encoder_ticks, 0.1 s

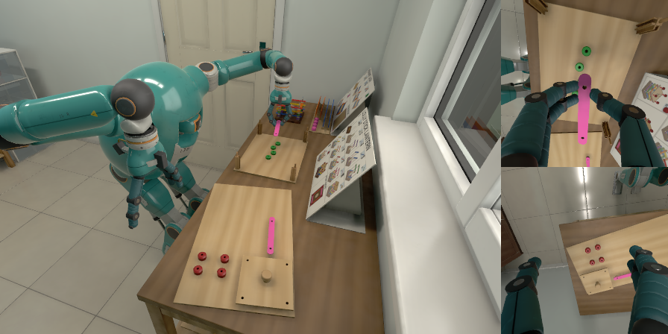R joints 116 122 -68 111 113 -104 -70, 365 -471 251, 0 0 -100, 0 100 0, 126, tips 0 -75 146, 12 74 147, -12 74 147. L joints 106 83 -59 121 -78 95 75, 444 235 154, 1 -1 -100, 98 19 0, 14, tips 0 15 145, 12 -15 147, -12 -15 147. Torso joints 347. Base. Camera 728 -823 666, -30 77 -57, 93 38 3
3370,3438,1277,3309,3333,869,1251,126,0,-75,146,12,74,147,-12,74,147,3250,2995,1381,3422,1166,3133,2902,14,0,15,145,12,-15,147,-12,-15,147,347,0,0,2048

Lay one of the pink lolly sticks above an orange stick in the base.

3370,3437,1278,3309,3332,868,1251,126,0,-75,146,12,74,147,-12,74,147,3203,3093,1400,3410,1176,3117,2784,0,0,7,142,12,-9,144,-12,-8,145,346,0,0,2048
